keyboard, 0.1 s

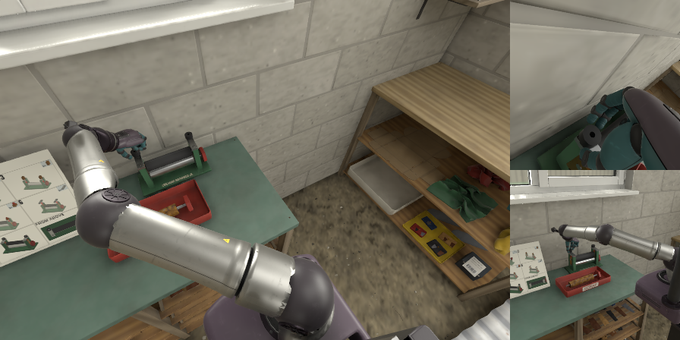R -432 640 605, -8 98 16, 50 -10 86, 34, tips 15 22 124, 24 71 125, 6 71 125, -10 40 65, -21 39 58. Base. Camera 803, 0 78 63, 100 0 0

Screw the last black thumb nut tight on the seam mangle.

> a2 w6
